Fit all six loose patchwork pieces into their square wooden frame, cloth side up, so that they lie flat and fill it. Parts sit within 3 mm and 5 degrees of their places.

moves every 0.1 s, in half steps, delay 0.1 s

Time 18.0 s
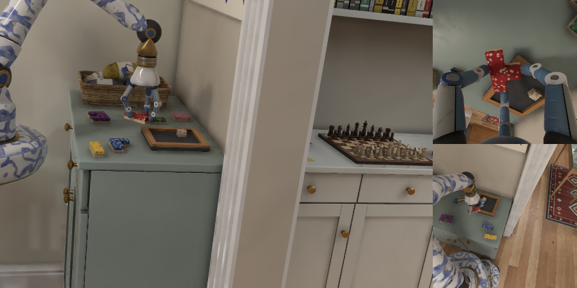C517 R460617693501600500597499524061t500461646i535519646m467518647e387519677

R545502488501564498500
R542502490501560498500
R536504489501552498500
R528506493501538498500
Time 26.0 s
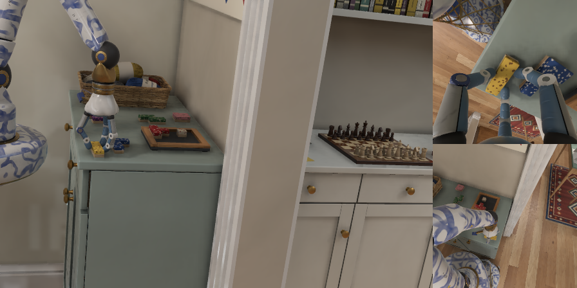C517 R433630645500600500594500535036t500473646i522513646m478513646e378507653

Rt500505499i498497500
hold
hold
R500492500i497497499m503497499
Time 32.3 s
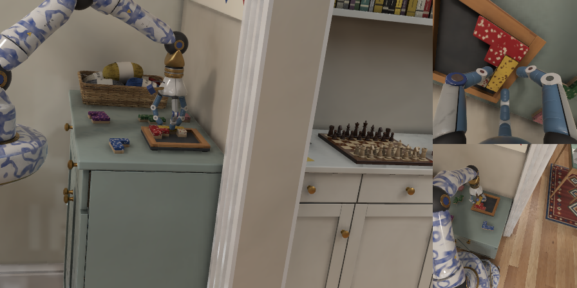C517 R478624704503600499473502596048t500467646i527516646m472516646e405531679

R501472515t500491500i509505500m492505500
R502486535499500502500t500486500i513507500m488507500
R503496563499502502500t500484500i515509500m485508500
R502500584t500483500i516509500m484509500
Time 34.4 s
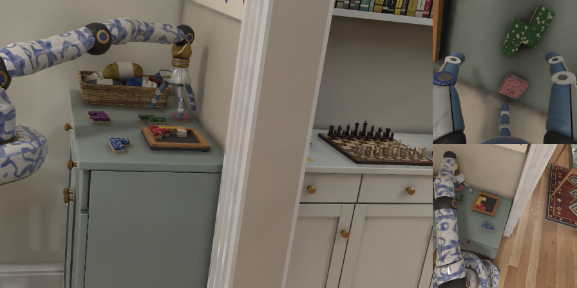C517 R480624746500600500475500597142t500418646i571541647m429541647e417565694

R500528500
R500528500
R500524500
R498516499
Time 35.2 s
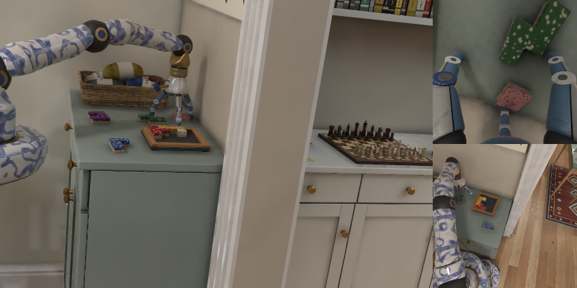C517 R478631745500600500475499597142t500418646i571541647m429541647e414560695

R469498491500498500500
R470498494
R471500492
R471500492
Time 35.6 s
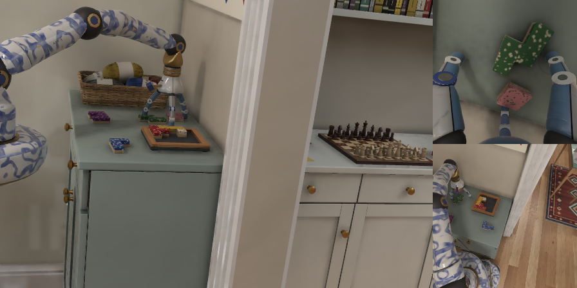C517 R472631744500600501475499597142t500418646i571541647m429541647e407551696

R479498494
R490496499
R498492499
R503482499
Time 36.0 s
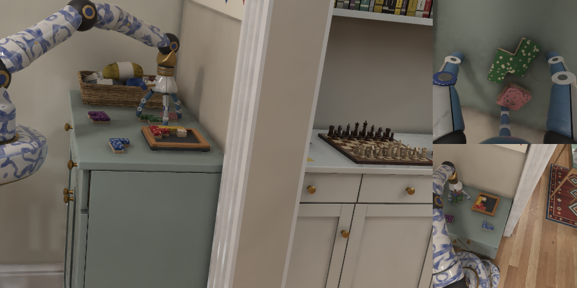C517 R469631743500600501475499597142t500418646i571541647m429541647e405548696

R503468499
R501456498
R500452500
R500456500t500503500i497498500m503499500
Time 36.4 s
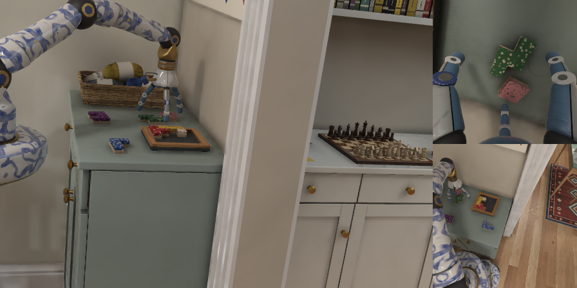C517 R469624743500600501475499597142t500418646i571541647m429541647e405546694

R501472503500506500500t500509500i492496500m507496500
R501490504500512500500t500512500i490494500m510494500
R502500507500518500500t500511500i491495499m509495499
R503500510501524498500t500507500i491495499m509495499
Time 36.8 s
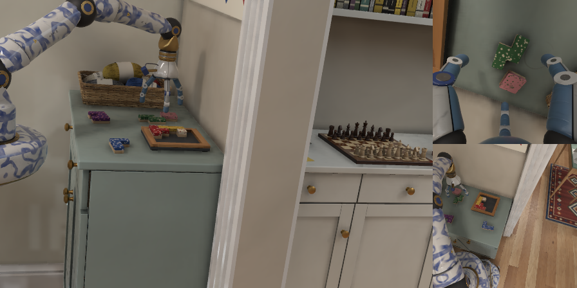C517 R469619743500600501479499598131t500427647i564537647m436537647e404545694

R504500512501528498500t500505500i490495500m509495500
R504500512503532499500t500504500i489494500m510494500
R504502512503532499500t500506500i489494500m511494500
R504500512503532499500t500507500i490494500m510494500
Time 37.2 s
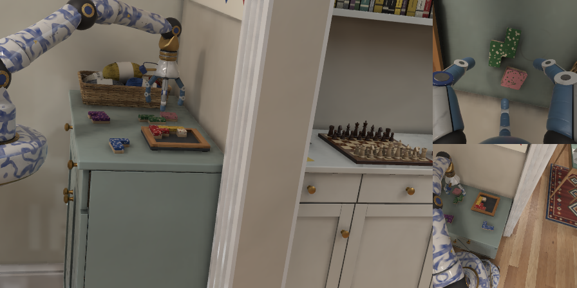C517 R470619746501600501500499600107t500436647i552530647m448530647e405547696

R503498514503534499500t500508500i496497500m509495500
R503500514503534499500t500508500i496497500m504497500
R504500512503532499500t500508500i497498500m503498500
R504500512503532499500t500508500
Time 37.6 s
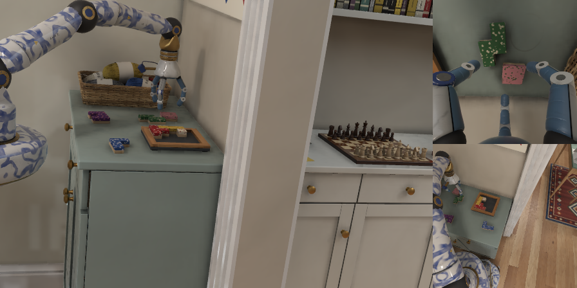C517 R471619749502600503525497597086t500445647i543525647m458524647e405550697

R503500514504532499500t500501500i495497500m506497500
R503500514504532499500t500501500i499499500m501500500
R504500512503532499500t500502500i498499500m502499500
R504500512502532501500t500503500i501501500m498501500
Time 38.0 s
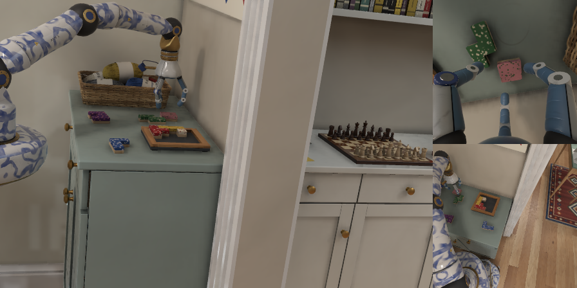C517 R472619752504600504550494586077t500451647i539522647m462522647e406553698

R504502512504530501500
R503506510504526499500
R502510507503520499500
R501514504500514500500
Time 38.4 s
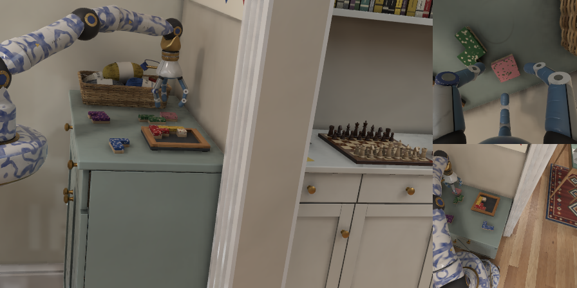C517 R472620754505600506567493574077t500453647i540523647m460523647e406556699

R503516503500508500500
R501514503
R499510502
R500506500
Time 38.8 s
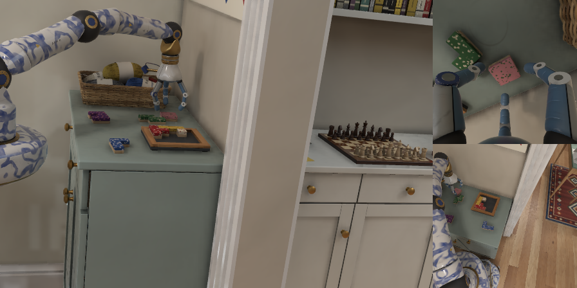C517 R473623755505600505571493570077t500453647i540523647m460523647e407557700

hold
hold
hold
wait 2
R504508499502504501500
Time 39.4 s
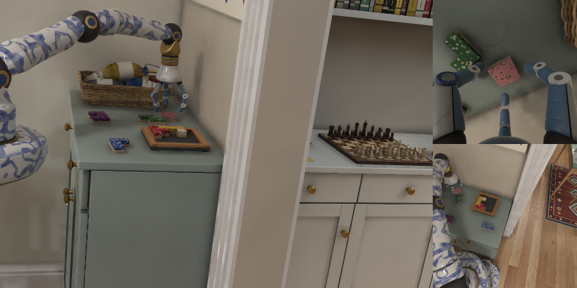C517 R473624755505600505571493570077t500453647i540523647m460523647e407557700

R511518500502506501500
R509524499
R503526499500502500500t500503500i498499500m502499500
R500522500i496498500m504498500
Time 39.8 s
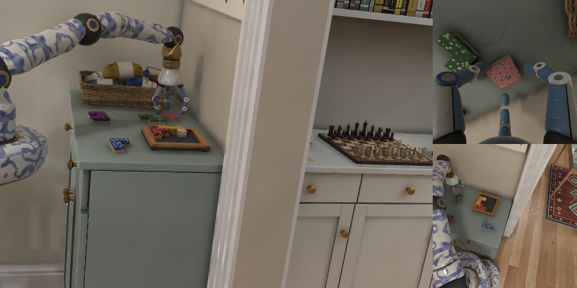C517 R474627755505600506573492568077t500453647i540523647m460523647e408559700

R500514500t500505499i493496499m507496499
R500506500t500502500i498499500m502499500
Ri501500500m499500500
Rt500499500
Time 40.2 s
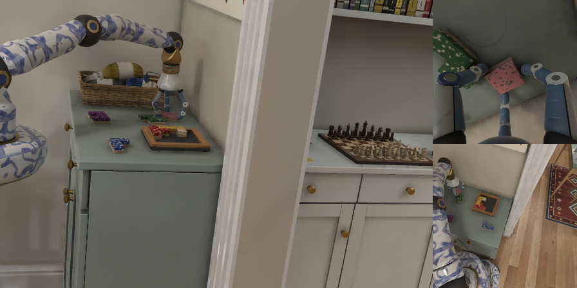C517 R474630755505600506573492568066t500458646i535520646m465520646e408560700

Rt500503500i498499500m502498500
Rt500505500i496498500m504498500
Rm504498500
Rt500501500i496498500m501500500
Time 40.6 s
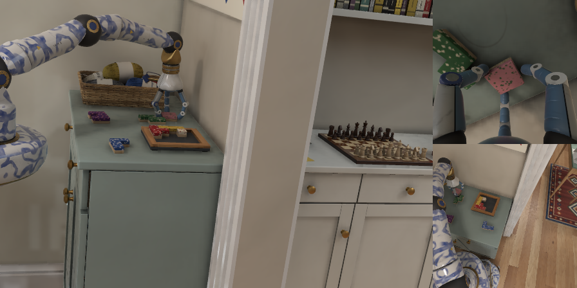C517 R474630755505600506573492568063t500461647i534520646m466520647e408560700

Rt500499500i496498500
Ri496498500m499500500
Rt500504499i497498499m504497499
Rt500507499i495497499m507495499
hold
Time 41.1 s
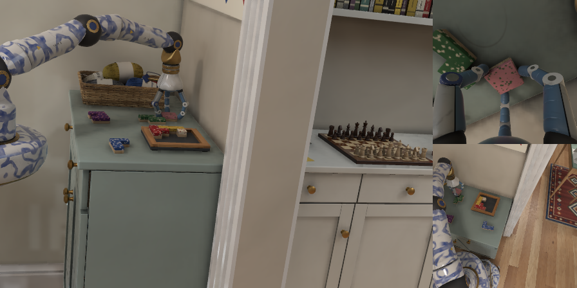C517 R474630755505600506573492568060t500461646i530517646m466520646e408560700

Rm507496499
hold
hold
R500492500i495497499
R500482500
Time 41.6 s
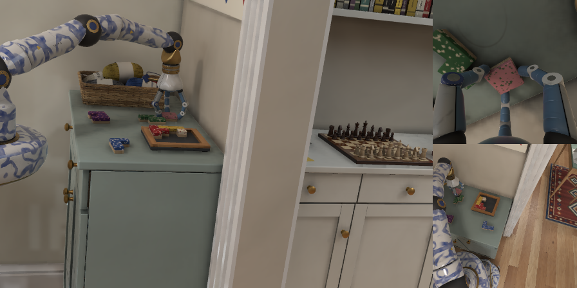C517 R474630755505600506573492568058t500462647i530517646m467520647e408560700

R501468498
R501458496500502500500
R504454482500510500500e494480498
R510456467499520502500
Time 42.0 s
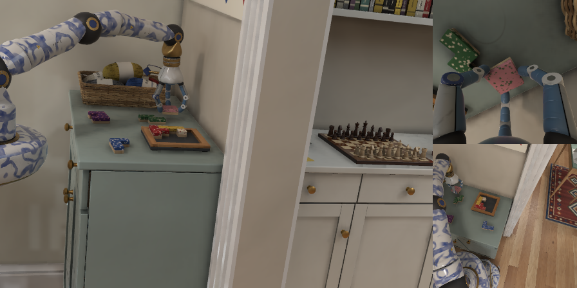C517 R474623754505600506574492567058t500462647i530517646m467520647e408558699

R516468444499532502500
R524482421499546502500
R529492406497556501500i495498499m505495499
R532496399497560501500
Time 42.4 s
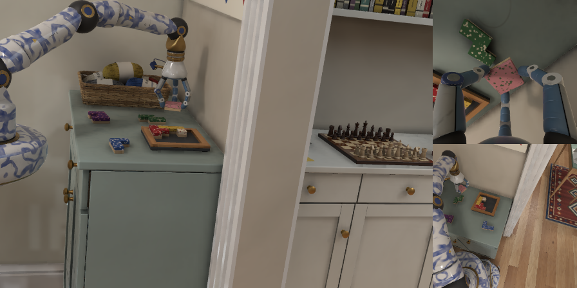C517 R479617738506600504592493538058t500462647i530517646m467520647e405547695

R533500395497562501500
R532500394497564501500
R532498393497564501500
R533498395498562499500
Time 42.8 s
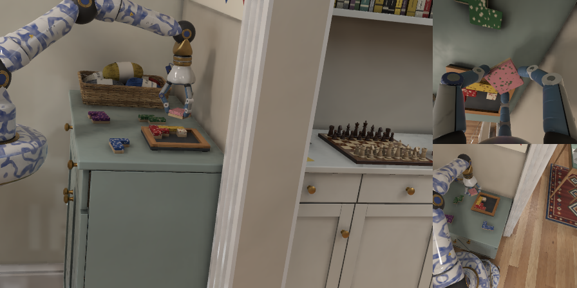C517 R485617718506600501600494497058t500462647i529517646m467520647e405543691

R533500395496562499500e512496485
R533500397496562499500e513502488
R530502405499556497500
R526504416499548497500
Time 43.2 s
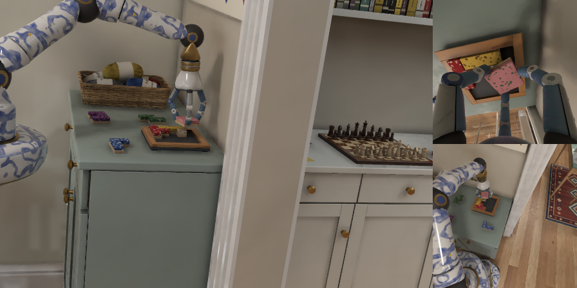C517 R492617695506600497588493453058t500462647i529517646m467520647e408541687

R518506438499538497500
R514510456499528497500
R509510474498516499500
R505508485498508499500
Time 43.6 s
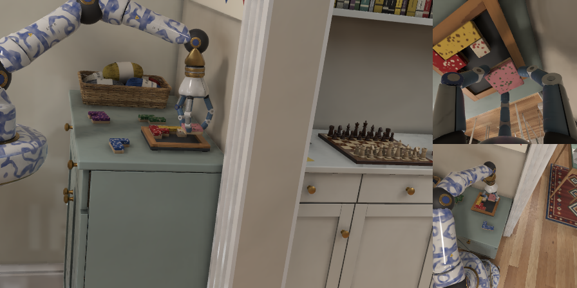C517 R496619682507600495573492432058t500462647i529517646m467520647e411541684

R502506494
Rm507496498
hold
hold
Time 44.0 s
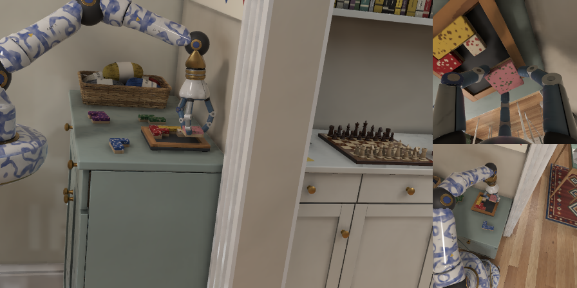C517 R497620681507600495571491430058t500462647i529517646m467520647e412542684

hold
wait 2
R497502503
R494504504
R495508502503500499500
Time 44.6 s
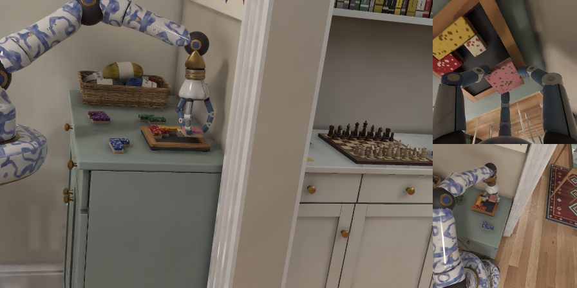C517 R496621682507600494571491430058t500462647i529517646m467520646e412542684

R498512499
R501514498500500500500
R500514500
R500514500
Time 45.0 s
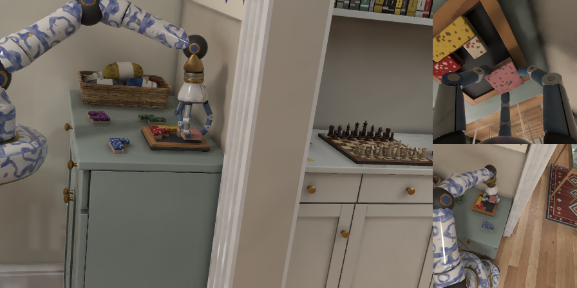C517 R496623682507600495571492430058t500462647i529517646m467520646e412542685

R498512499m505495499
R500510500
R500510500
R503508499
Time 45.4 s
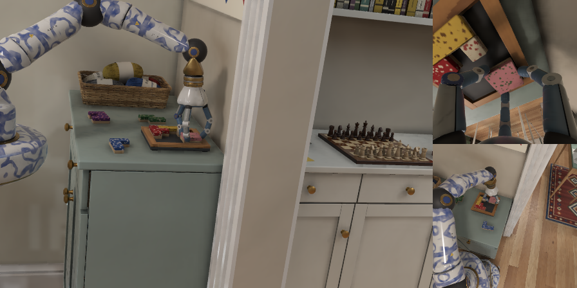C517 R496626682507600495571491430058t500461647i529517646m467520647e412543685

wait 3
R500500500t500503499i498499499m503498499
Rt500499500i499500500m500499500
Ri501501500m499500500
Rt500499500i502501500m498501500
Rt500498500i502501500
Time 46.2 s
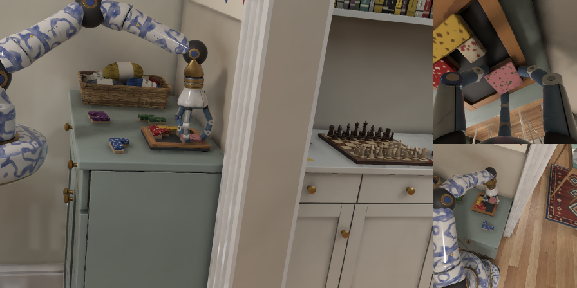C517 R496627682507600495571491430060t500460647i530518646m466520647e413544685

Rt500497500i503502500m497502500
Rt500495500i507504500m495503500
Rt500497500m494503500
Rt500499500i505502500m497501500
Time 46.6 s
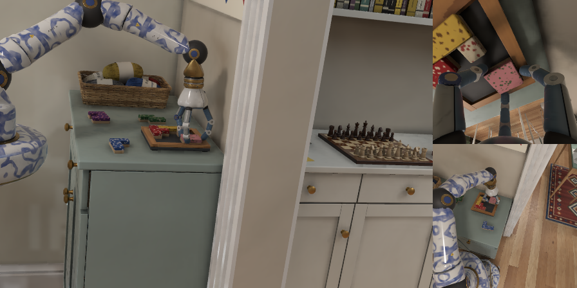C517 R496627682507600495571491430070t500456647i535521646m462522647e413544685

hold
R500496500m501499500
R500488500
R501476498
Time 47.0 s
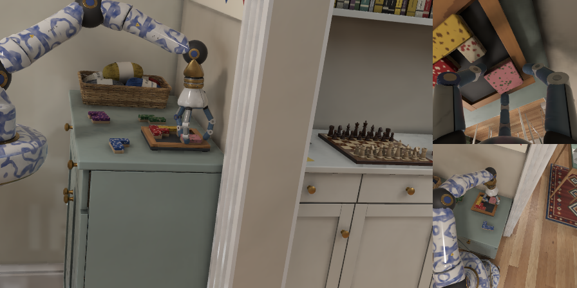C517 R496626682507600495571492430073t500456647i538522646m460523647e413543685

R501464498
R491464497500502500500t500506500i495497500m505497500
R476478491502508501500t500511500i490494500m510495500
R453490483502516501500t500508500i494497500m507496500e463470508
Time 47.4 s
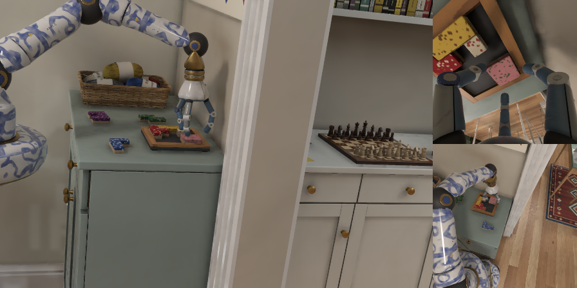C517 R495620681507600495571492430071t500457647i537521646m462522647e411541684

R428496476503524503500t500504499i495497499m505497499e447460511
R409498469503530503500t500502500i498499500m502499500e435452504
R396500463503536503500
R391500461502538505500t500505499i495497499m505497499
